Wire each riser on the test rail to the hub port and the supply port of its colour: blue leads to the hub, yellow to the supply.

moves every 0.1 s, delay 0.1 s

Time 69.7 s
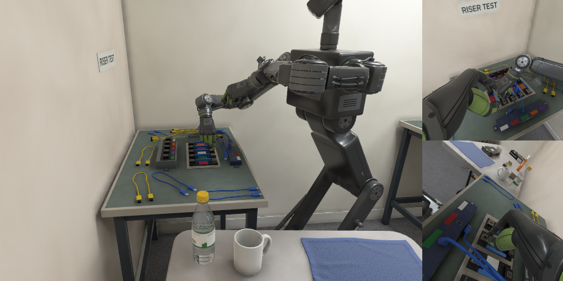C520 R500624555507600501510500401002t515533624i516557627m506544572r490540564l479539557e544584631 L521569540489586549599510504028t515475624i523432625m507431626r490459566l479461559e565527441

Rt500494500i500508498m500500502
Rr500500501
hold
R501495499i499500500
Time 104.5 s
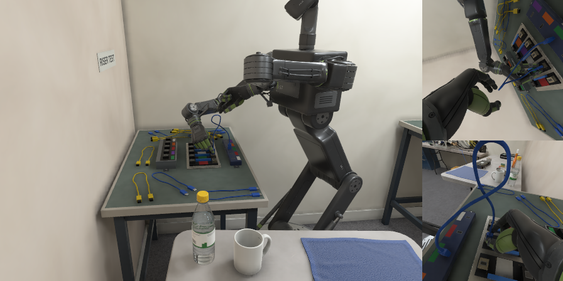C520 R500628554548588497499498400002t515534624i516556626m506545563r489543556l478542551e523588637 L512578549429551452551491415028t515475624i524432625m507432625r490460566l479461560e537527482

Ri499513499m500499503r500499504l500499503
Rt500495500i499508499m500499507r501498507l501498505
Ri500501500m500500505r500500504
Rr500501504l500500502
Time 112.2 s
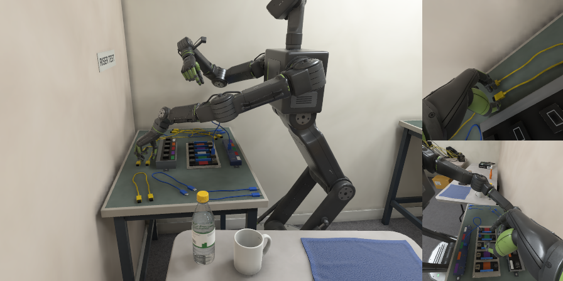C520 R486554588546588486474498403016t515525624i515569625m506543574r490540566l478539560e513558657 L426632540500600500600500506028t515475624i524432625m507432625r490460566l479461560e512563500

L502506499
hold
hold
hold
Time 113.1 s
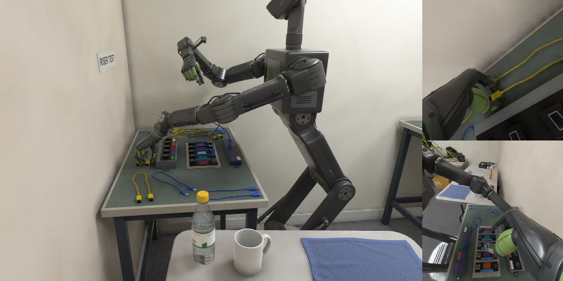C520 R486554587546588486474498403016t515525624i515569625m506543574r490540566l478539560e513558657 L426635540500600500600500506017t515470624i524437625m506438625r490460566l479461560e512564501

Lt499500500i500506500m500499500
Lt500496499i499502499m500501499
Lt501491497i499503498m499504498r500500498l500500498
Lt502486496i499504498m499506498r500500497l500500497
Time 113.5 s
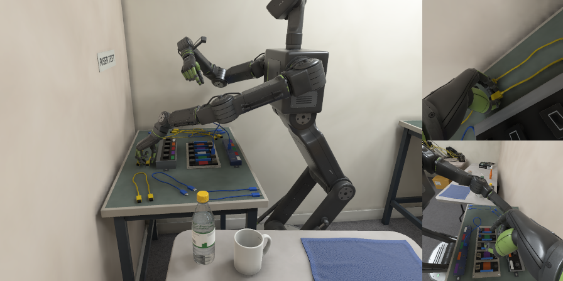C520 R486554587546588486474498403016t515525624i515569625m506543574r490540566l478539560e513558657 L426635540500600500600500507014t515469625i524440626m507440625r490460566l479461560e512564501

Lt502486496i499505498r500500497l501500497
Lt501487496i499506498m500506498r500500497l501499497
Lr500500497
Lr500500497l500500498
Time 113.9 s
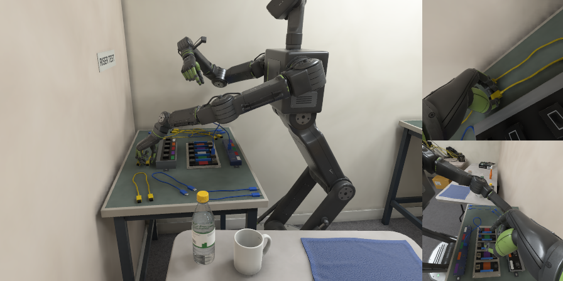C520 R486554587546588486474498403016t515525624i515569625m506543574r490540566l478539560e513558657 L426635540500600500600500506013t515468624i524440625m506441625r490460562l479460556e512564501

Lr500499497l500500498
hold
L502498499r500499497l500499498
L502492496
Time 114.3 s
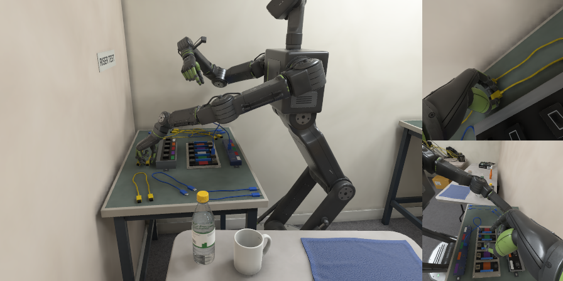C520 R486554587546588486474498403016t515525624i515569625m506543574r490540566l478539560e513558657 L426635540500600500600500507013t515468624i524440625m506440625r490459559l479460553e512564501

L502484492
L502473486501500502500r500499499l500499499
R500500498501501500500 L503464482502500503500
R491503491505505499500 L502456479503501504500e502487464
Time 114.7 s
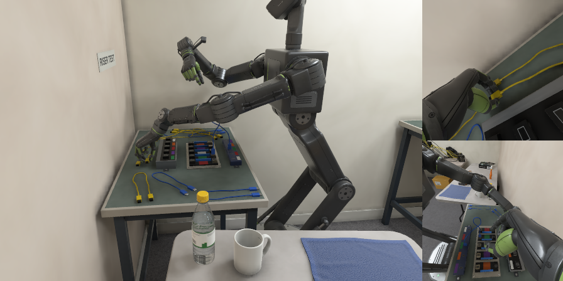C520 R486554587546588486474498403016t515525624i515569625m506543574r490540566l478539560e513558657 L426627536499600500600501507013t515468624i524440625m506440625r490458557l478459552e512560490

R482507481508509499500 L501452478503501505500
R481514468511512500500 L500450478504501506500
R486521458512515501500 L498450479504501506500
R493523453511517502500 L498449481504501505500
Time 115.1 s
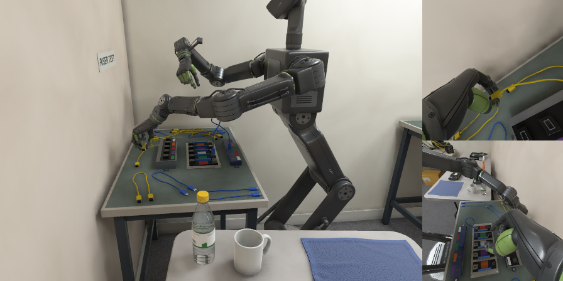C520 R479559578545589491461511409016t515525624i515569625m506543574r490540566l478539560e508556648 L426607528491599505599509506013t515468624i524440625m506440625r490458556l478458551e514553475

R499524453508517504500 L497449483504501505500
R505525454505516505500 L496448486504501506500r499499499
R509526454503516506500 L495447488504500506500
R513525455500515507500 L496447491503500506500
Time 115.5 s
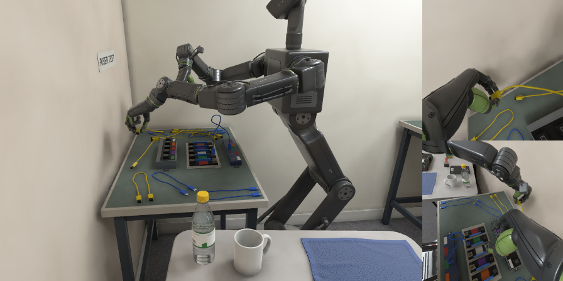C520 R478570558538592491439518423016t515525624i515569625m506543574r490540566l478539560e504560640 L424585521482598511598517505013t515468624i524440625m506440625r490457556l478458551e516544467

R517525458497514507500 L496448493503501506500
R522522464495513507500 L495448496504501506500
R525518472494511506500 L495447499504501506500
R524510484494508505500 L496446502504501506500
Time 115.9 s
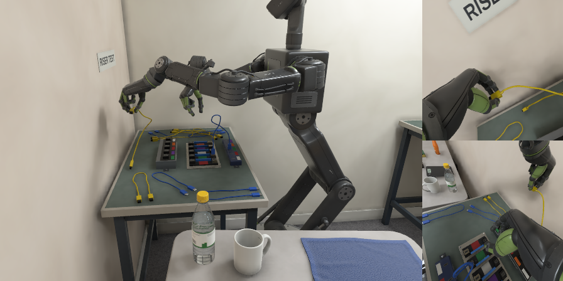C520 R485580540526595480424507436016t515525624i515569625m506543574r490540566l478539560e506568634 L421563518474595517597526505013t515468624i524440625m506440625r489457556l478458551e516535464

R520504494495506503500 L496446504504501506500
R512501499497503501500 L497447506503500506500
L497447506503500506500
L497448507504501506500
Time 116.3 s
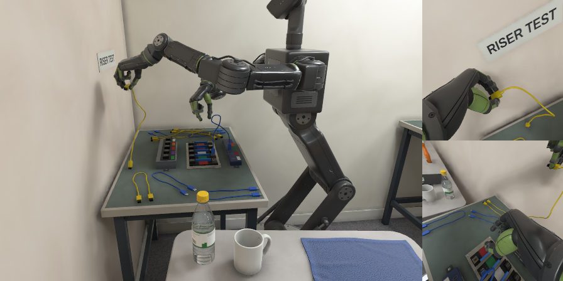C520 R492583537521594473419500441016t515525624i515569625m506543574r490540566l478539560e508572634 L418540520466591522594534506013t515468624i524440625m506440625r489457556l478458551e516526467

L498448508504501506500
L499448510503500506500
L500447511502500505500
L500449512
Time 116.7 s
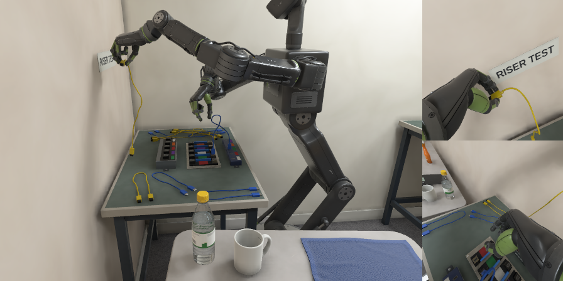C520 R492583537521594473419501441016t515525624i515569625m506543574r490540566l478539560e508572634 L416518524459587526591541507013t515468624i524440625m506440625r489457556l478458551e515517473

L500454511501500501500
L500471508
hold
L501499499
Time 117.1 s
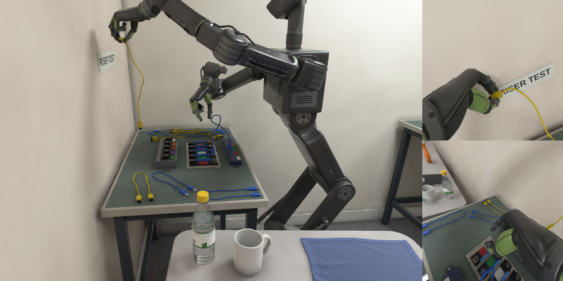C520 R492582537521594473420501441016t515525624i515569625m506543574r490540566l478539560e508572634 L416502528458586528591542507013t515468624i524440625m506440625r489457556l478458551e515509480

Lt501488497m500507497
hold
hold
R501500501
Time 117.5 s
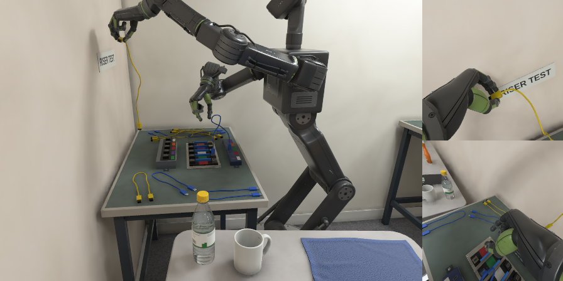C520 R492583537521594473420501441016t515525624i515569625m506543574r490540566l478539560e508572634 L416502527458586528590542508013t515468624i524440625m507440625r489457556l478458551e515509480

R501500501 L502499501
hold
hold
hold
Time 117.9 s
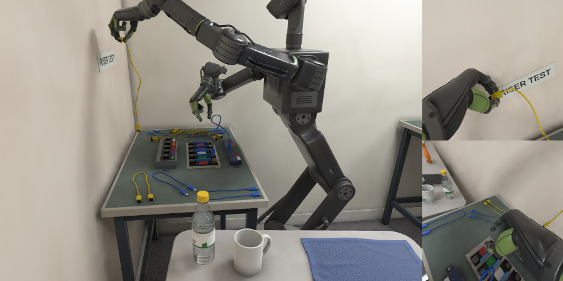C520 R492583537521594473420501441016t515525624i515569625m506543574r490540566l478539560e508572634 L416502528457586528590542508013t515468624i524440625m507440625r489457556l478458551e515509480

hold
L502488503
L504480504
L517483500e503496496
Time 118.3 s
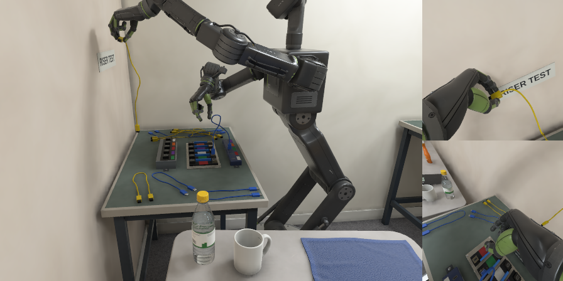C520 R492583537521594473420501441016t515525624i515569625m506543574r490540566l478539560e508572634 L416499528458586528590542508013t515468624i524440625m507440625r489457556l478458551e515507482

L532493492e506506474
L539499486e511507464
R501499499500500501500 L540499485e513506466
L540499487
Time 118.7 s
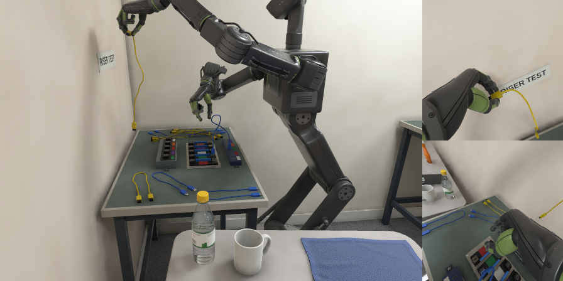C520 R492583537521594473420501441016t515525624i515569625m506543574r490540566l478539560e508572634 L428497525457586527590543508013t515468624i524440625m507440625r489457556l478458551e519509469

L539499489
R501499501 L539500489
L539500489
L539499488
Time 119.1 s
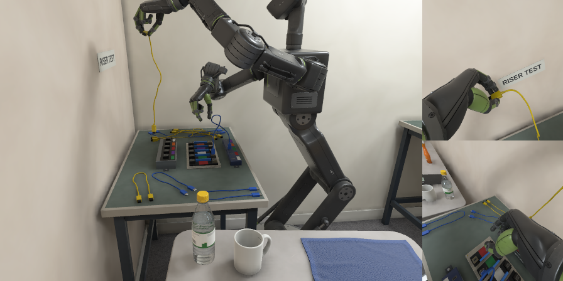C520 R492583537520594473420500441016t515525624i515569625m506543574r490540566l478539560e508572634 L444497520457586528590543508013t515468624i524440625m507440625r489457556l478458551e526511457

L540498488
L540499488
L539499489
L538499489
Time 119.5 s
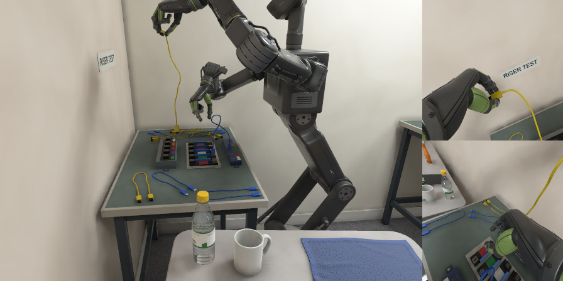C520 R492583537520594473420500441016t515525624i515569625m506543574r490540566l478539560e508572634 L461497515457586528590543508013t515468624i524440625m507440625r489457556l478458551e534512447

L538499489
L538499489
L539499489
L539499489499500499500
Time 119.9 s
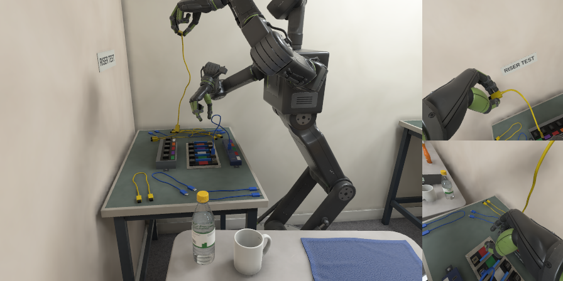C520 R492583537520594473420500441016t515525624i515569625m506543574r490540566l478539560e508572634 L477497510457586528590542508013t515468624i524440625m507440625r489457556l478458551e543513440

L538499489
L538499489
L538499489
L537499490
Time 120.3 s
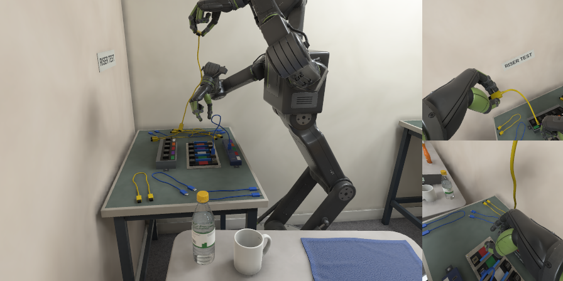C520 R492583537520594473420500441016t515525624i515569625m506543574r490540566l478539560e508572634 L493497504457586527590542508013t515468624i524440625m507440625r489457556l478458551e552513434

L533499491
L522499495
L510499499
L503499501
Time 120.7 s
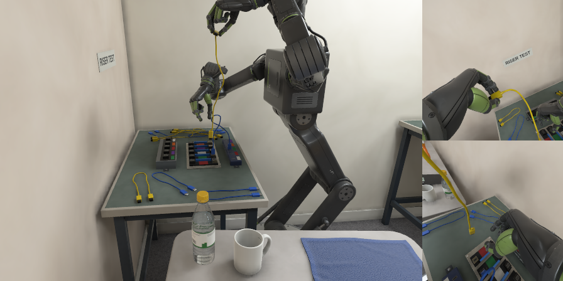C520 R492583537520594473420500441016t515525624i515569625m506543574r490540566l478539560e508572634 L505497501457586528590542508013t515468624i524440625m507440625r489457556l478458551e558514431

hold
hold
hold
hold
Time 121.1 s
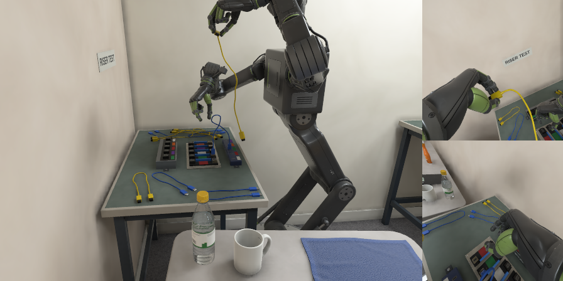C520 R491583537520594473419500441016t515525624i515569625m506543574r490540566l478539560e508572634 L505497501458586528591542508013t515468624i524440625m507440625r489457556l478458551e558514431

hold
L501499502
R501499502 L500499503
Lt502487496i499505499m499508496
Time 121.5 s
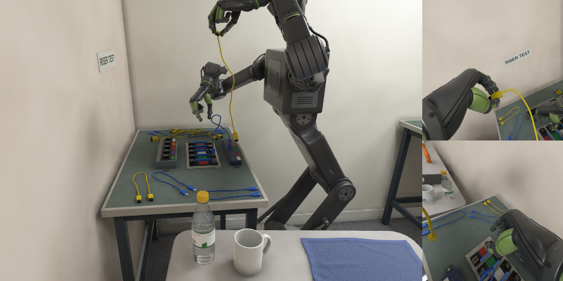C520 R492583537520594473420500441016t515525624i515569625m506543574r490540566l478539560e508572634 L505497501458586528591542508013t515468624i524440625m507440625r489457556l478458551e558514431

hold
hold
hold
hold
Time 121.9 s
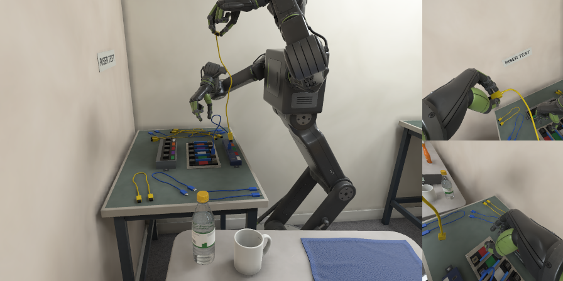C520 R492583537520594473420500441016t515525624i515569625m506543574r490540566l478539560e508572634 L505497501458586528591542508013t516468624i524440626m506441625r489457556l478458551e558514431

hold
hold
hold
Lm499506497
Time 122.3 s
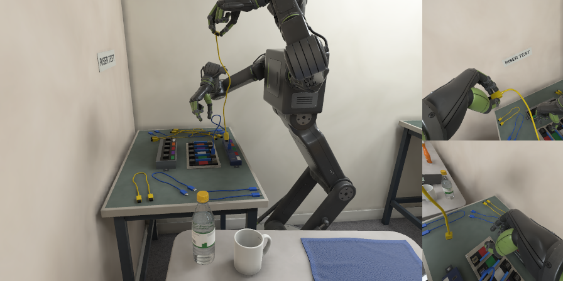C520 R492583537520594473420500441016t515525624i515569625m506543574r490540566l478539560e508572634 L505497501458586528591542508013t516468624i524440626m506441625r489457556l478458551e558514431

hold
hold
hold
hold
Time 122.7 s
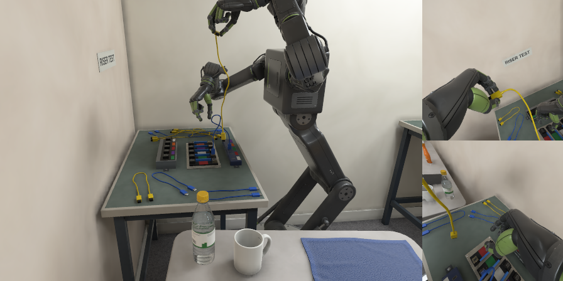C520 R492583537520594473420500441016t515525624i515569625m506543574r490540566l478539560e508572634 L505497501458586528591542508013t516468624i524440626m506441625r489457556l478458551e558514431

hold
hold
hold
hold
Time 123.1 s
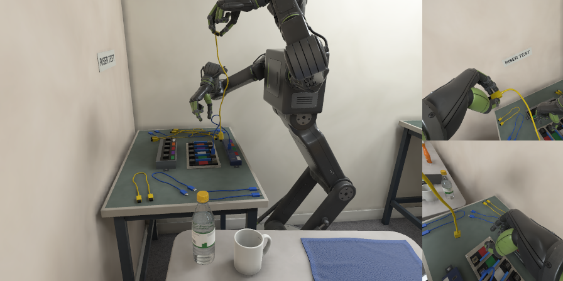C520 R492583537520594473420500441016t515525624i515569625m506543574r490540566l478539560e508572634 L505497501458586528591542508013t516468624i524440626m506441625r489457556l478458551e558514431

Lt500488496m500506498
hold
hold
hold
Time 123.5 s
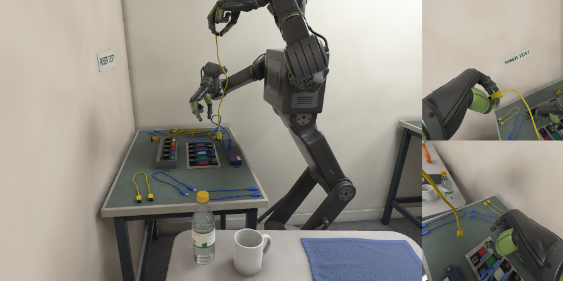C520 R492583537520594473420500441016t515525624i515569625m506543574r490540566l478539560e508572634 L505497501458586528591542508013t515468624i524440626m506440625r489457556l478458551e558514431

hold
hold
hold
hold
